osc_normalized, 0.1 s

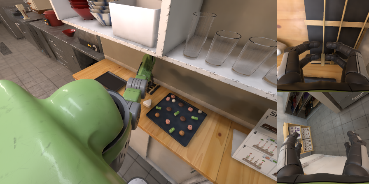R 215 -615 101, -44 -61 -66, -1 74 -68, 126, tips 18 -74 147, 18 74 147, -18 74 147, -18 -74 147. L 570 569 14, 0 -1 -100, 97 22 0, 14, tips 18 15 130, 18 -15 131, -18 -15 131, -18 15 130. Base. Head 52 46. Camera 83 65 672, 43 55 -72, 79 -62 0

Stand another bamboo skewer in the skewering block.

[0.000, 0.000, 0.000, 0.000, 0.000, 0.000, -1.00, 0.000, 0.000, 0.000, 0.000, 0.000, 0.000, 0.000, 0.000, 0.000, 0.000, 0.000, 0.000, 0.000, 0.000, 0.000, 0.000, 0.000, 0.000, 0.93, 0.000, 0.000, 0.000, 0.000, 0.000, 0.000, 0.000, 0.000, 0.000, 0.000, 0.000, 0.000, 0.000, 0.000, 0.000, 0.000, 0.000]
